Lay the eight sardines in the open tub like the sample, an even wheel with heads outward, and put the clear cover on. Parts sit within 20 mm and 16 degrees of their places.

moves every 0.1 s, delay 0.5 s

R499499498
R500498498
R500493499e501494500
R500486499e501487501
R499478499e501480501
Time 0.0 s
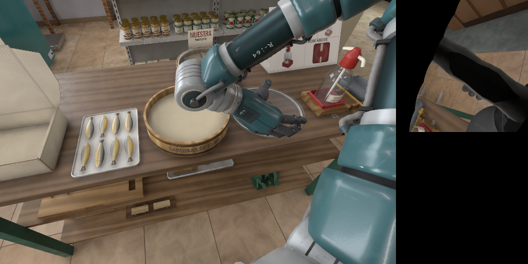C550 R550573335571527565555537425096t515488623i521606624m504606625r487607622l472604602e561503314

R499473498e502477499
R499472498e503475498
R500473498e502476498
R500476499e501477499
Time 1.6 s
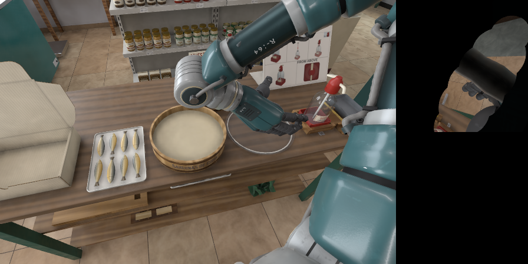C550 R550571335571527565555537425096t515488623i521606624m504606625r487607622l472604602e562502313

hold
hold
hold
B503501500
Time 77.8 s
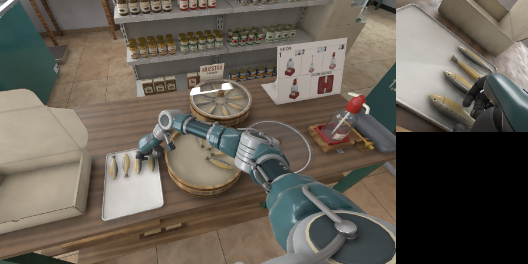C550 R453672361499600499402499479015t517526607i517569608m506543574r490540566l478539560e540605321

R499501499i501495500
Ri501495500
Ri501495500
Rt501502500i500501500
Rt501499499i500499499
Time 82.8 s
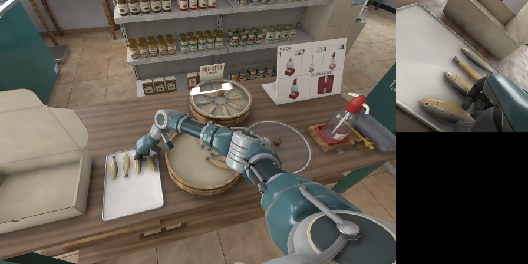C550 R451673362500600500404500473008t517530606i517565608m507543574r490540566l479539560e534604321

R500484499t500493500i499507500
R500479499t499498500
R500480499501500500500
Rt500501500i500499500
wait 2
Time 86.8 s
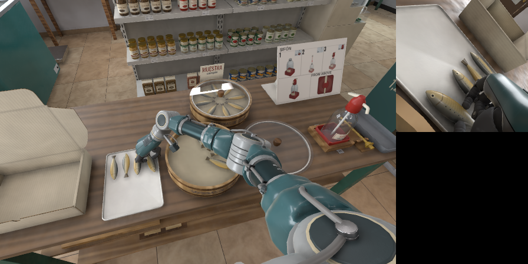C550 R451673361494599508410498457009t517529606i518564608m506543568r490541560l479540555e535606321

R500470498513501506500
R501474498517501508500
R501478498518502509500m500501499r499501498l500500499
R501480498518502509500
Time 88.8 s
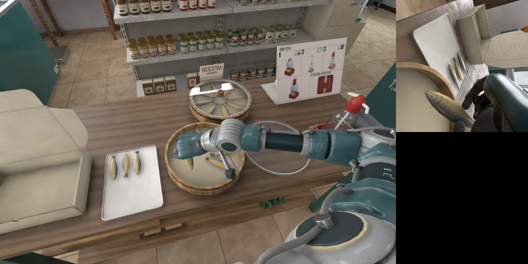C550 R491641350482581556404499471010t517529607i518564608m506545563r490543556l478541551e597583305

R500532495
R500526494
R500520495
R501515496
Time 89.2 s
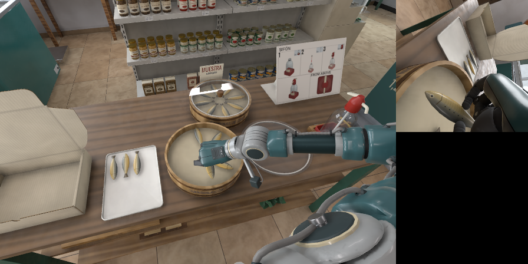C550 R510647344487585551403499476010t517529607i518564608m506545563r490543556l478541551e607568299

R500510496
R500505497
hold
hold
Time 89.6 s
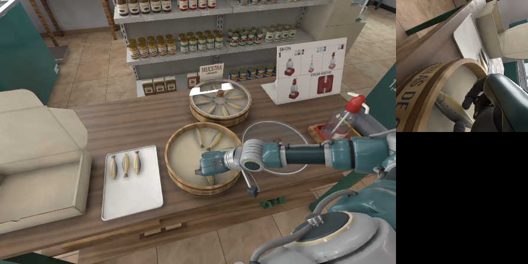C550 R511659342488586550403500477010t517529607i518564608m506545563r490543556l478541551e605575299

R500500499t501504498i501496499
R500497500500500500500t500501499i500498499
R500490500t500499500i500501500
R499483499500499500500
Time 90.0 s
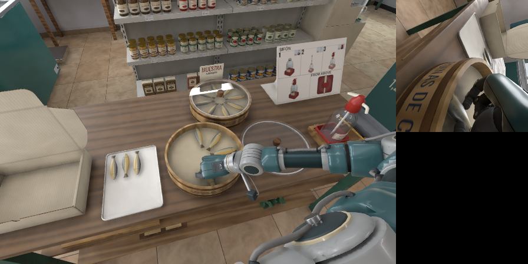C550 R511663342488586550403500477010t517529606i518564607m506545563r490543556l478541551e604578298

R499477499500494500500t500497501i500502500
R500477499501489500500t499495501i499505500m500499503r500499502l500500501
R502480501502485501500t499494501i499506500m500499507r501497503l501497503
R503486500501484501500t499496499m500498507r500499505l501498505
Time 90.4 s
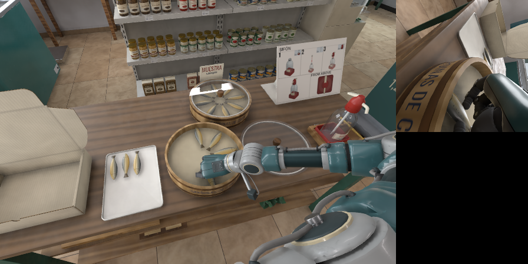C550 R511663342488586550403500477010t517529606i518564608m506545563r490543556l478541551e604578299

R505490502501482501500t500498499m500500506r500499503l501499503
R507493505501481501500m500500504r500500502l500500502
R509496507502480502500m500500503r500500502l500500502
R510498507502479502500m500500502r500500502
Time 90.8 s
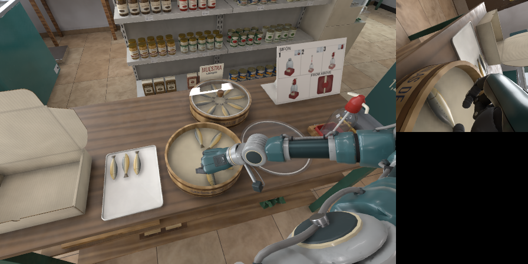C550 R512654343483585549406500467016t517525607i517568607m506544565r490542557l478541552e605571299

R511499508501479502500r500500502l501500502
R512499508501480502500r500500502
R513500509501482502500r500500502l500500502
R515502510501485501500r500500502l500500502
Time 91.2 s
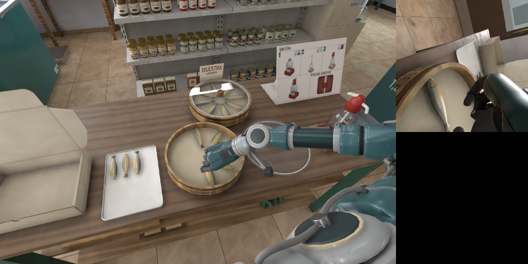C550 R514650345470584545416500445020t516522606i517571608m506544573r490541561l478539556e606569299

R513503508501490500500
R507502504r500499501
hold
R499499498500500500500
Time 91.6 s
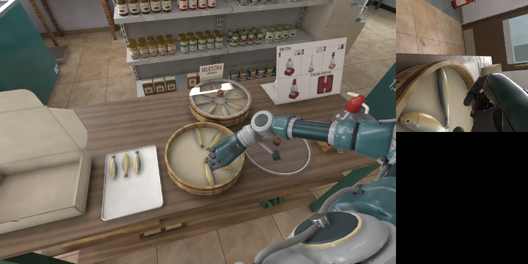C550 R518650348456582536435499424020t517522606i517571608m506544574r490541564l479539558e605572300

hold
hold
R499509500499500499500
R498517500498500498500
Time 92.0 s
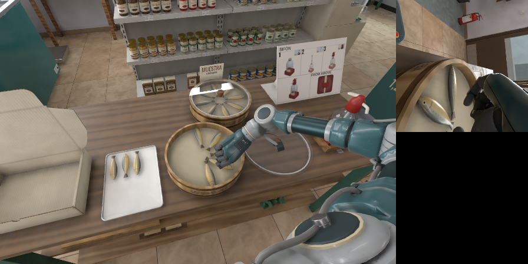C550 R522651350452582531445500417020t517522606i517571608m506544574r490540566l479539560e603575301

R497522500497501497500
R498520499498501497500
R499517499
R500514498500500499500
R499511498
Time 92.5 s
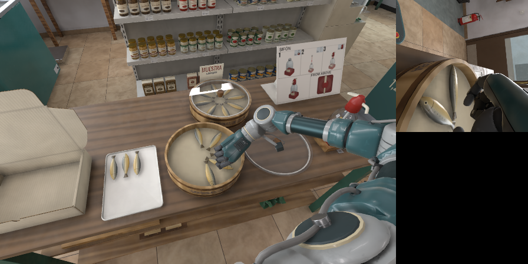C550 R522653351452582530445499417020t517522606i517571608m506544574r490540566l479539560e602576302

R499510499
R500506499
hold
Rt501500501
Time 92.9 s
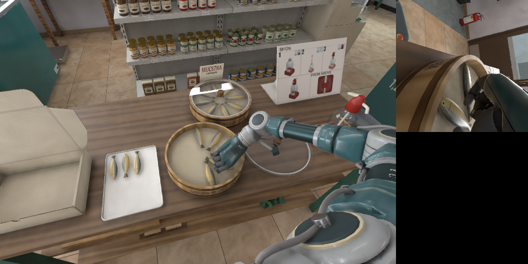C550 R522661351455585529444498417020t517522606i517571608m506544574r490540566l479539560e599581303

Ri500500501
hold
Rt501504501i500496501
R500501498
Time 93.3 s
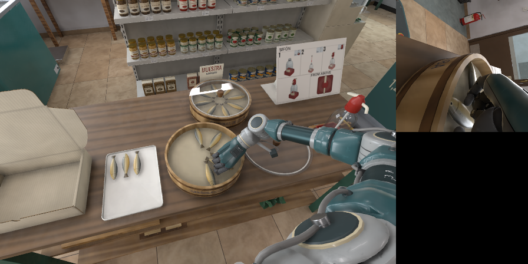C550 R522664351455585529444499417020t516522606i517571607m506544574r490540566l479539560e598584304

Ri500495500
R500501499t501503500i500495500
Ri501495500
Rt501498500i500499500
Rt501500499i501497499m500500499r500500499l500500499
Rt501503499i501495498m500500497r500500497l501500497
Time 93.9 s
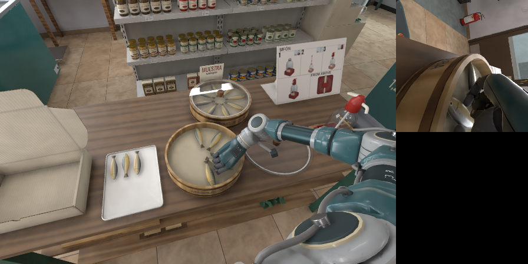C550 R522664351455585529444498417016t516525606i517569608m506544574r490540566l479539560e598583304

Rt501505499
Rt501506499i501494499m500500497r500500497l501501497
Rm500500497r500500497l501500497
Ri501494498m500500497l500500498
Rt501506498i501493498m500500497r500500497l500500498
hold
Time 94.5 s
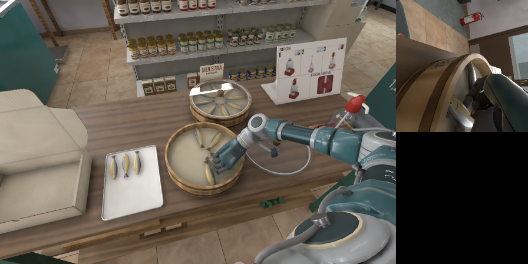C550 R522664351455585529444498417013t517526606i518566607m506544572r490540564l479539558e598583303

R500498498m500500497r500501497l500501498
R501496498
R504494496500499500500t501504499i501494498m500500497l500501498
R507495493500498499500i501496498m500501498r500501499
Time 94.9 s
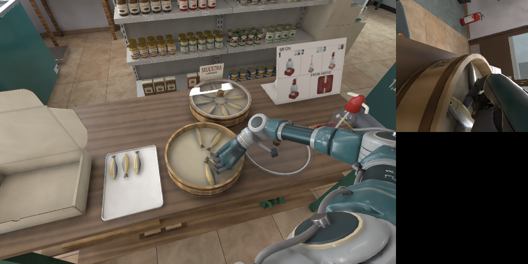C550 R522664351455585529444498417012t517527606i518566607m506544568r490540561l479539555e598583303

R509498492501497499500t500502499i500498499r499502499l500501499
R507501492501497500500m500500501r499501501l500500501
R504503495m500500502
R502504497m500500503r500500502l501499502
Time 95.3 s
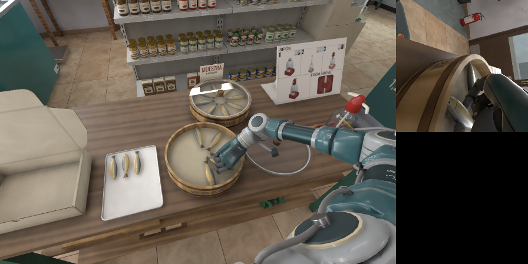C550 R522663350455585529444498417011t517528606i518565608m506544565r490541558l479540552e599583303

R500503499
Ri501496499
hold
Rt501503499i501495498m500500499r500500499l500501499
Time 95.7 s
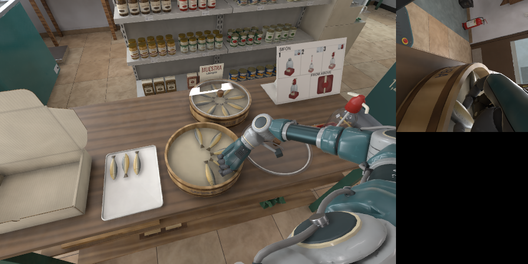C550 R525663348455585528447499415012t517528607i517565607m506544564r490542557l478541552e600581302

Ri501494498m500500498r500501498
Rt500502499i500497499m500500499r500500499
Rt499500500i500500501m500500501r500500501l500499501
R500496499t500499500i500501500
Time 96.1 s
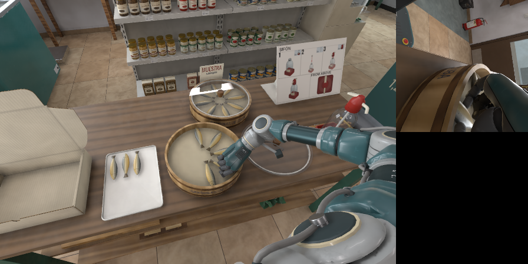C550 R526663348455585527447499415012t517528606i518566608m506545566r490542559l479540553e601581302

R500489499t500498500i500502500
R496479499t500497500i500502500
R491471499501502501500t500495500i499504500m500499502r500500502l501500502
R480471500503505504500m500499505
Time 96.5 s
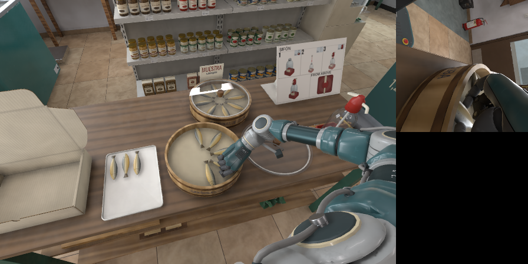C550 R526663348455585527447499415012t516528606i517566607m506545565r490542558l478541553e600581302

R466480502506509507500m500500505l500500502
R454491502506513507500i500501500m500500505r500500502l500500502
R448498503504516505500e490513507
R445500503503517502500m500500502r500500502l500500502
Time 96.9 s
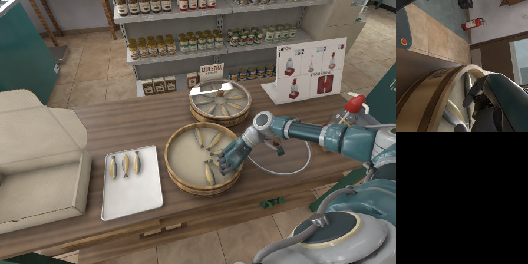C550 R525658348455585528447499415016t516525606i517568608m506544566r490542559l478540554e601579301

R443500504502517501500r500500502
R443500503501517500500l500500502
R445500503501517500500
R446499503501517500500r500499501
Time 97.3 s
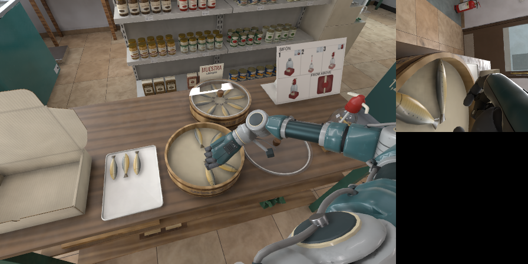C550 R511651350453579539436500423020t516522606i517571608m506544573r490542562l478540556e602577301

R447499503501517500500l501499501
R446499503501516500500r500499501
R445499503501517500500r500499501
R444500503501518500500
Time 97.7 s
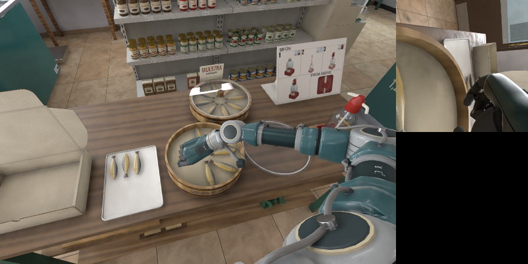C550 R489651352463578550420500440020t516522606i517571608m506544574r490542564l478540559e594585307

R443500504500519499500
R445503504499518499500
R450510504497516499500
R460520502496513499500
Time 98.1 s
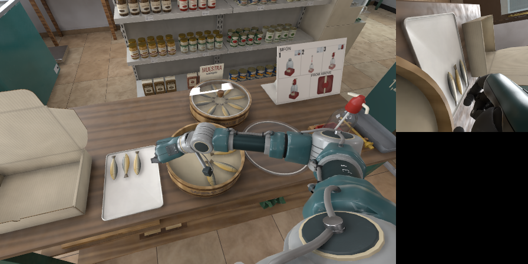C550 R469651354474578557409500459020t516522606i517571608m506544574r490541565l479539560e581594314

R476527501496509499500
R491528499
R500518499
R501507498
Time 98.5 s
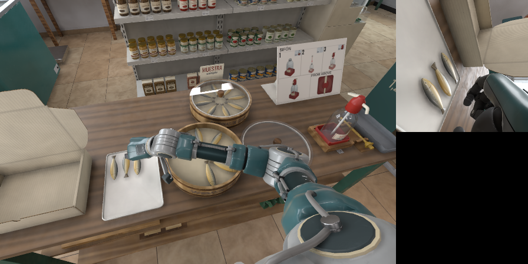C550 R447652356489579560402500482020t516522606i517571608m506544574r490540566l479539560e558611313

hold
R499500499
R499500499
R499507500499501500500
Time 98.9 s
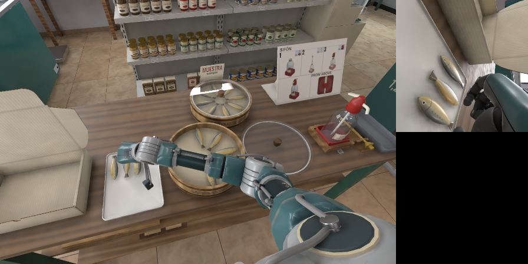C550 R440662356496582557400500493020t516522606i517571608m506544574r490540566l479539560e544617310

R499518501496501501500
R499524502496501501500
R500522501497500501500
R503514499
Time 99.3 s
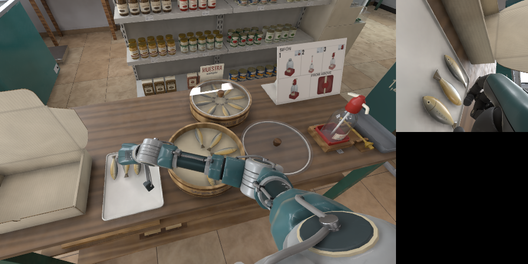C550 R440663357496582557400500493020t516522606i517571608m506544574r490540566l479539560e544618309

R508507499
R507505499
R503507499
R498506498
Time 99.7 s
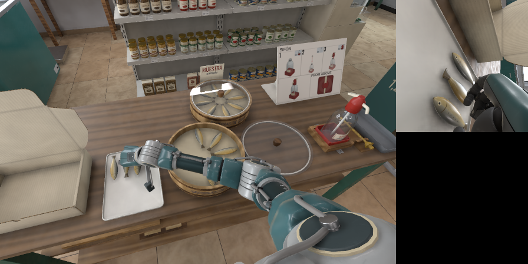C550 R439670357496584554400499494020t516522606i517571608m506544574r490540566l479539560e542619309

hold
hold
Rt501500501i500502501
hold
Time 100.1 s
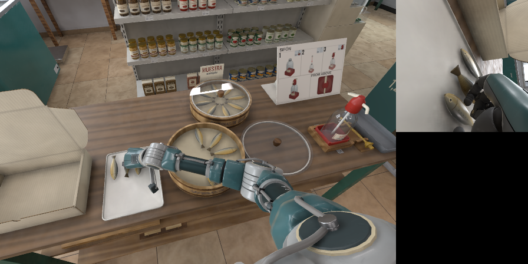C550 R441673358495585553400498494020t516522606i517571608m506544574r490540566l479539560e544619308

R500502499500500500500t501503500i500497501
R500501499500500501500t501505500i500496501
R500501499i500496500
Rt501503500i501495500
R501501499500500500500t500499500i500499500
Rt500501499i500497499m500500499r500500499l500500498
Rt501504499i501495498m500500497r500500497
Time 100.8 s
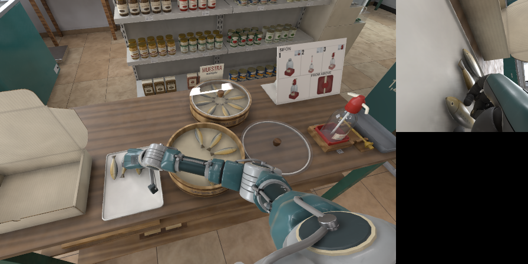C550 R441674358495585553400498494019t516523606i517570607m506544574r490540566l479539560e543620308

R500501499t501505499l501500497
Rt501506499i501494498m500500497r500500497
Rm500500497r500500497l501501497
Ri501494498m500500497r500500497
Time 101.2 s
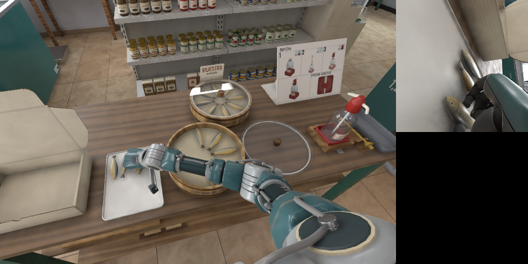C550 R441674358494585553400497494015t517526606i517567608m506544574r490540566l479539560e544620308

Rm500500497r500500497l500500498
Rm500500497r500501497l500500498
hold
R500500499m500500497r500501498l500501498
R499498499
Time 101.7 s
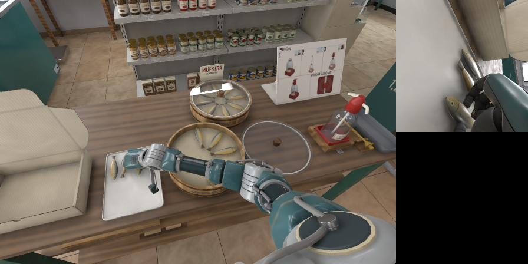C550 R441674358494585553400497494013t516527606i517566607m506544570r490540562l479539556e544620308

R499495499
R499490499m500501498r499501499l500501499
R500483499t501503499i501497500m500501499
R499475500t500502499i500498500m500500501l500501500
R499466499501502500500m500500502r500500501l500500501
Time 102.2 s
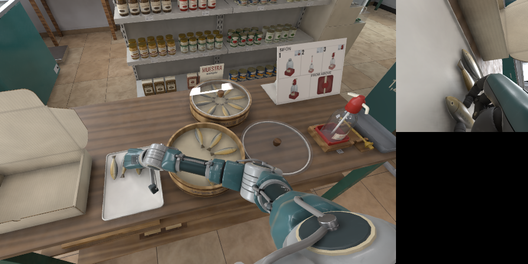C550 R441674358494585553400497494012t517528606i517566607m506544565r490541558l479540552e544620308

R499458499503505499500m500500503r500500502l501499502
R504453497505508499500t500503499i500497499m500500502
R511451496506511499500
R525461492505513499500i501496499
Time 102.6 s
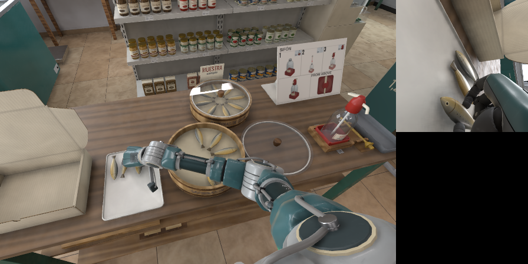C550 R441669357494585553400497493012t517527607i518565608m506545563r490542557l478541551e544619308

R539475488503514499500t501504498i501495498m500500499
R549490485501514499500t500505498i501494498r500501499l500501499
R552497484500514499500m500500498r500501498l500501498
R552500485500514499500t500506497i501493497
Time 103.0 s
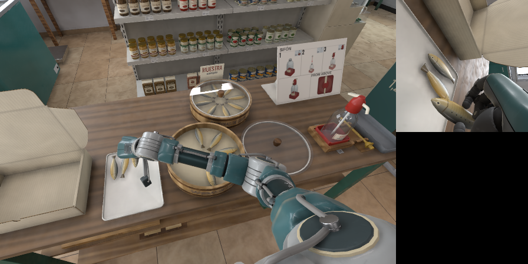C550 R441655357497583556400497499012t517528606i517565608m506545566r490542558l479541553e545617310

R552500485500514498500m500500498
R552500484499514498500r500501499
R552501484499513499500
R550504485497513500500
